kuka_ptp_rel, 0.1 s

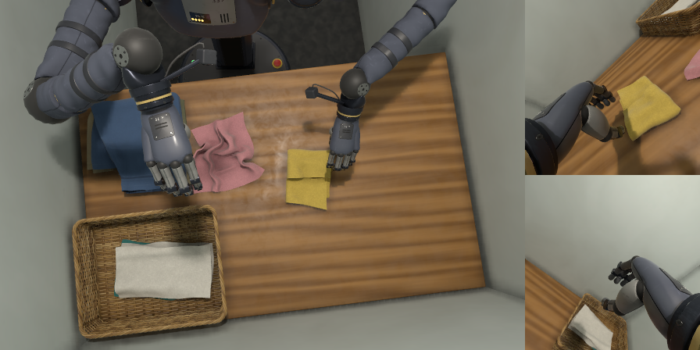R joints 99 16 -50 105 46 -99 53, 537 7 482, 48 14 -87, 83 25 50, 40, tips 15 19 124, 21 74 126, 4 74 126, -12 75 122, -27 76 109. L joints 45 94 -62 138 35 -45 65, 437 327 112, 22 -2 -98, -97 7 -22, 53, tips 15 -14 125, 21 -82 126, 4 -82 126, -13 -82 122, -27 -83 109. Torso joints 642. Base. Camera 604 134 1169, -10 0 -100, -2 100 0

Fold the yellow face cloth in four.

R: GRIP(39.7)
L: PTP_REL {A1 0.69, A2 -4.32, A3 0.82, A4 -2.00, A5 1.73, A6 -3.79, A7 -1.88}
L: GRIP(46.2)
L: SET_thumb({thumb_x 0.0, thumb_y -1.2, thumb_z 0.0})
L: SET_index({index_x 0.0, index_y 1.9, index_z 0.0})
L: SET_middle({middle_x 0.0, middle_y 1.6, middle_z 0.0})
L: SET_ring({ring_x 0.0, ring_y 1.2, ring_z 0.0})
L: SET_little({little_x 0.0, little_y 1.1, little_z 0.0})
